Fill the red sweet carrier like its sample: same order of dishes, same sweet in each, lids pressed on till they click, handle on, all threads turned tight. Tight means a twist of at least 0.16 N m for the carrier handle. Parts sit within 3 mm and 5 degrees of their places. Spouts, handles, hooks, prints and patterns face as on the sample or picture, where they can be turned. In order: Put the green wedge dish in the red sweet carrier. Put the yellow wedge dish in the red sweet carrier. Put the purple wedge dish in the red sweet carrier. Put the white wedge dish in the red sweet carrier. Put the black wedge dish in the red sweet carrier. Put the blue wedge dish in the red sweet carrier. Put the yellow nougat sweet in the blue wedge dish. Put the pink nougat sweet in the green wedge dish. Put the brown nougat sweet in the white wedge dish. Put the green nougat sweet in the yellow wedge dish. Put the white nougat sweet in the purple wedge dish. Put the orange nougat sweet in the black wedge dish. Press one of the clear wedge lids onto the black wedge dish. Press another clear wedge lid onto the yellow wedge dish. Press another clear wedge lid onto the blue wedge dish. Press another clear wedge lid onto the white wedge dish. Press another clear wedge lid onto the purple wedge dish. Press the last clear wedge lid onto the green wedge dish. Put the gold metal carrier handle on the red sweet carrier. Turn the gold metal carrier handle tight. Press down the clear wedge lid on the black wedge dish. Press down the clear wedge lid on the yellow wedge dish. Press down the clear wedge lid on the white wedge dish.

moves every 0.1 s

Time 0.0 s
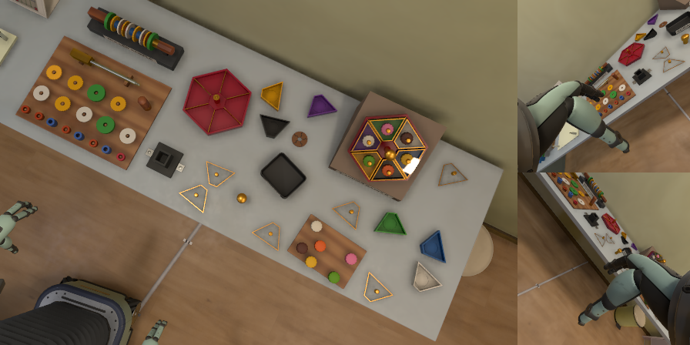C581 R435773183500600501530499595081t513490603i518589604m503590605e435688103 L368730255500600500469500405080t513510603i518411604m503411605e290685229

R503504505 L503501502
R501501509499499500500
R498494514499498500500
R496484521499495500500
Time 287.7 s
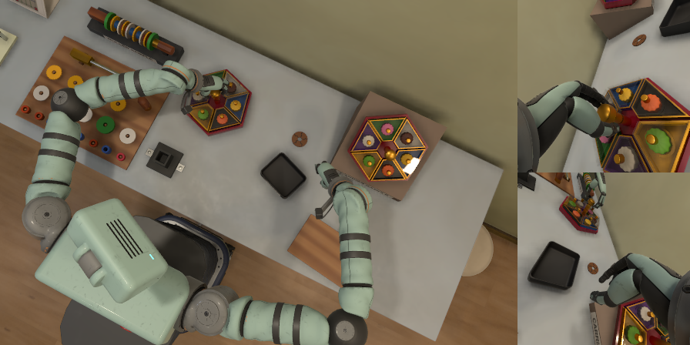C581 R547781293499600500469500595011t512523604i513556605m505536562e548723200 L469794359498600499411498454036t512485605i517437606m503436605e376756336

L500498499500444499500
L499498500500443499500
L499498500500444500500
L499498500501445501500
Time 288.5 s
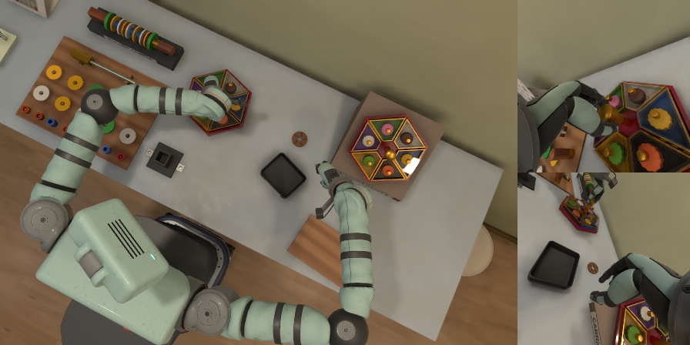C581 R547781293499600500469500595011t512523604i513556605m505536562e548723200 L469793359501600500529499404030t512482605i517440606m503439605e400744331

Lt500495500i500506500m500505500
Lt500500499i500501500m500505500
Lm500505500
Lt500497499i500505499m500501499
Lt501490499i500509498m500502499
L499499498500501500500t501485497i500511497m501503498
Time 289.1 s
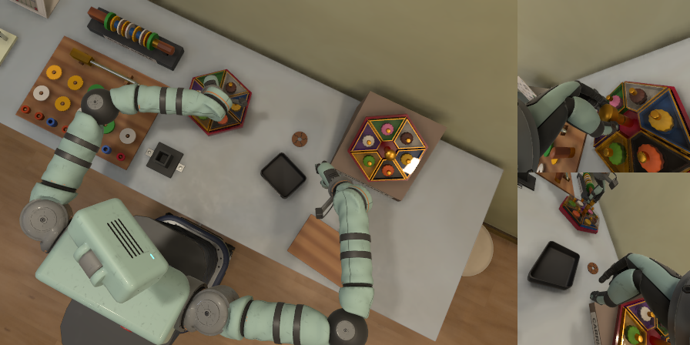C581 R547781293499600500469500595011t512523604i513556605m505536562e548723200 L469793360501600500530500405026t513481604i518442606m503443605e401744331

L499499498500514500500
L499499499499531500500i499511497m500504499
L499499499499544500500t501486497i499513497m500505499e465514510
L499499498500552500500t501485496m500506498
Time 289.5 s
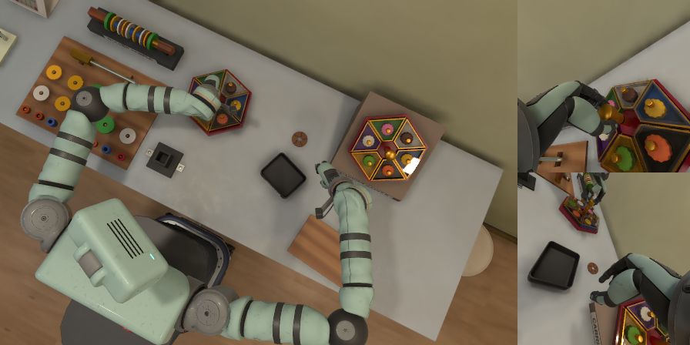C581 R547781293499600500468500595011t512523604i513556605m505536562e548723200 L469794359500600499489499401025t512480604i518441606m503443605e391747334

L499499498500555500500t502484496i500514496
L498499498499555499500
L498499497499556499500i499515496
L498499497500556499500
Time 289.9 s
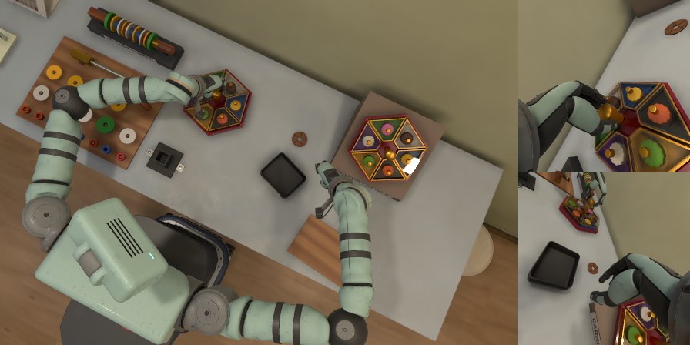C581 R547781293499600500469500595011t512523604i513556605m505536562e548723200 L469794359499600499419498442024t512479604i518441606m503442605e377754336

L498499497500555499500
L498499497499555500500
L498499498499556500500
L498499498499555500500
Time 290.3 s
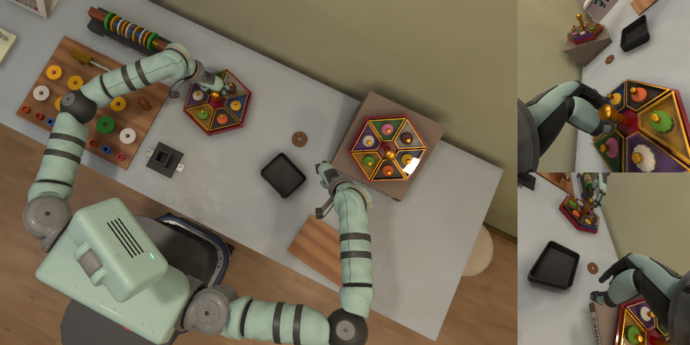C581 R547781293499600500469500595011t512523604i513556605m505536562e548723200 L469794359499600500402499522025t512479604i517441606m503442605e382759335

L498499497499551500500
L498499497499544500500
L497499497500528500500
L497499497500511500500
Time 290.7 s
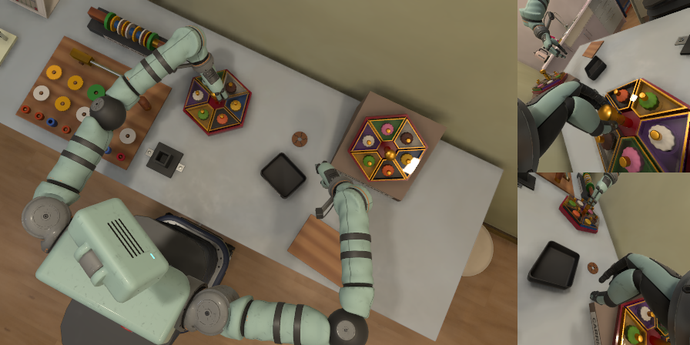C581 R547781293499600500469500595011t512523604i513556605m505536562e548723200 L469794359500600500434500575025t512480604i517442606m503443605e402754329

hold
hold
Lt503485497i500511497m501505499
Lt501494499i500505499m500502499
Lt500501500i500499500m500499500
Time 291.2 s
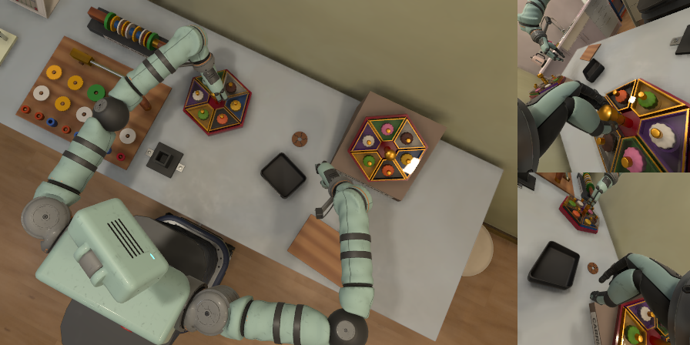C581 R547781293499600500469500595011t512523604i513556605m505536562e548723200 L469794359500600500436500577026t511482605i517442606m503443605e404754329

Lt500501500
Lt500501500i500498500m500498500
Lt500502500i500498500m500498500
Lt500504500i500495500m500495500
Lt501503500
Lt501501500
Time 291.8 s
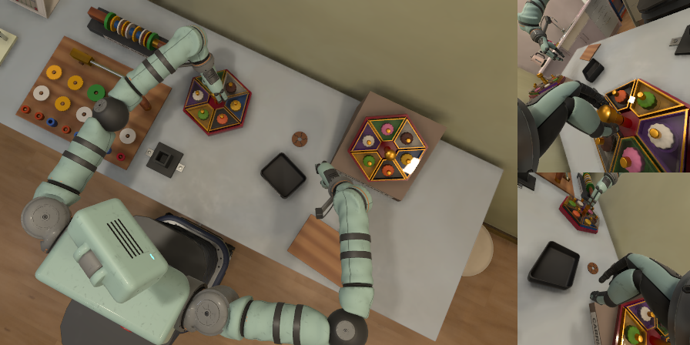C581 R547781293499600500469500595011t512523604i513556605m505536562e548723200 L469794359499600500435500576035t511485605i517437606m503438605e404754329

Li500499499
L498498498501499500500
L498498498501486500500
L499498499500469500500m501500500
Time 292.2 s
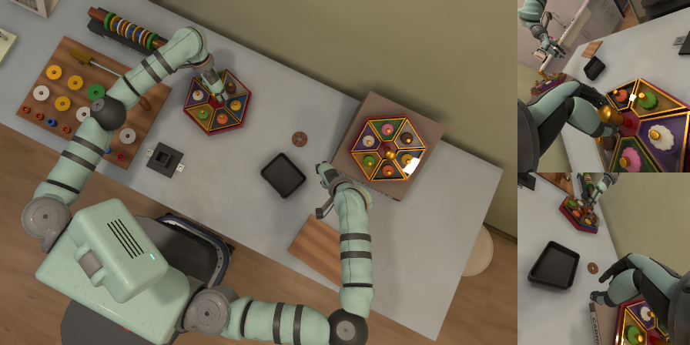C581 R547781293499600500468500595011t512523604i513556605m505536562e548723200 L469794359499600501429499570036t512485605i517436605m503437605e399756331

L498498499500456500500
L498498499500449500500
L499498499500446499500
L500499499500445499500
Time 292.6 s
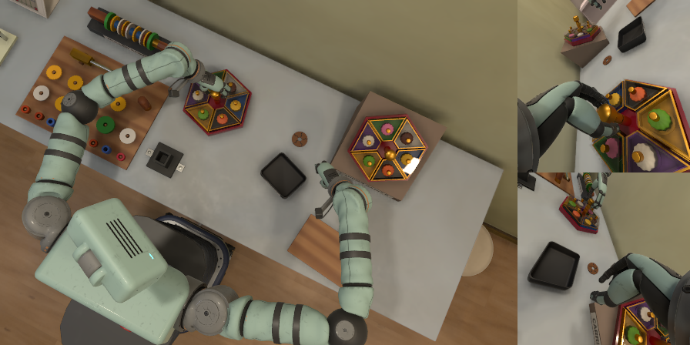C581 R547781293499600500469500595011t512523604i513556605m505536562e548723200 L469794359497600500400497504036t512485605i517436605m504437605e380758335

L500499499500445499500
L500498499500445499500
L500498499500445499500
L499498500500445499500
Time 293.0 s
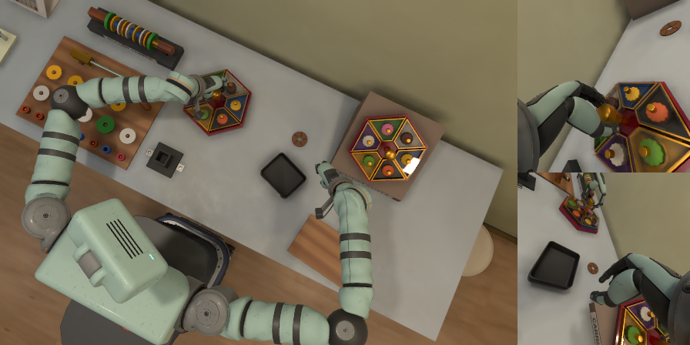C581 R547781293499600500469500595011t512523604i513556605m505536562e548723200 L469794359499600499430498429036t512485605i517436605m504437605e379751336

L499498500501445500500
L499498500501445500500e543483493
L499498500501449500500
L499497500500456501500t501498500i500501500m500502500
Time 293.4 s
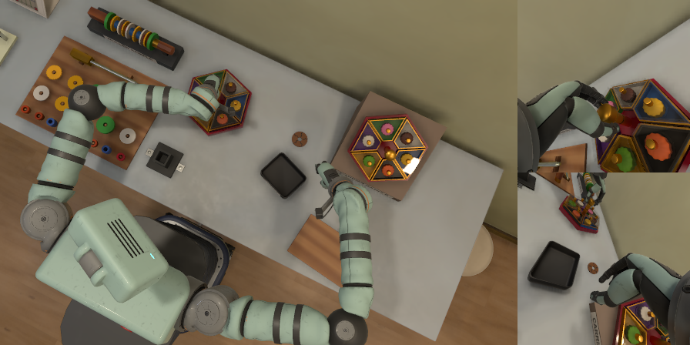C581 R547781293499600500469500595011t512523604i513556605m505536562e548724200 L469794359501600499503499400036t512485605i517436605m504437605e394744333

L499497500500472501500t501494500i500504500m500505500
L498498499
L497498499500498500500t500495500i500504500m500505500
Lt500501500i500504500m500505500
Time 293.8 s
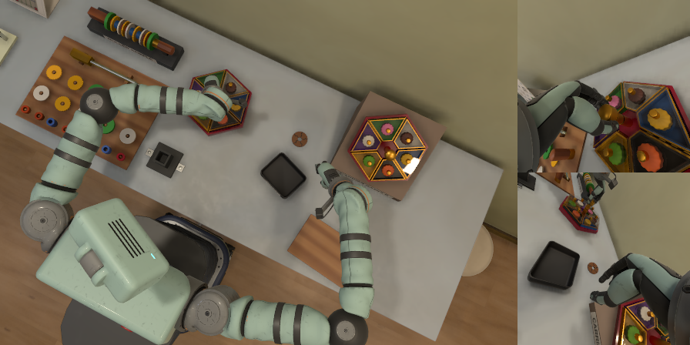C581 R547781293499600500469500595011t512523604i513556605m505536562e548724200 L469794359501600499528499404028t513481605i517440605m504441605e401741331

Lm499500500
Lt500494499i500501500m500501500
Lt500486497i500504499m500502499
L499499499500501500500t501481495i500508498m500505498
L499499499500514500500i500509498m500506498
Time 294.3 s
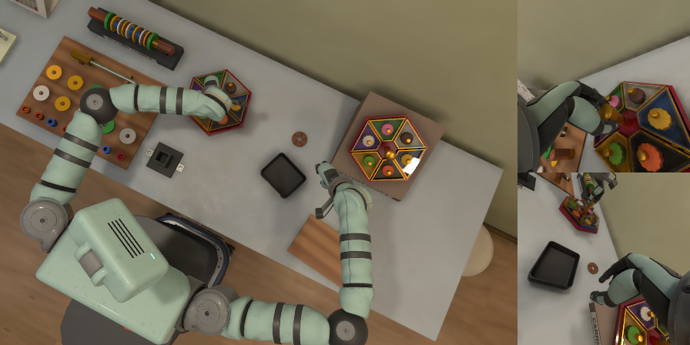C581 R547781292499600500469500595011t512523604i513556605m505536562e548724200 L469794359500600499528499404025t513480604i518441605m503442605e401742331

L499499499500531500500i500510498m500507498
L498499499499544500500
L499499499499552499500
L499499499500555499500
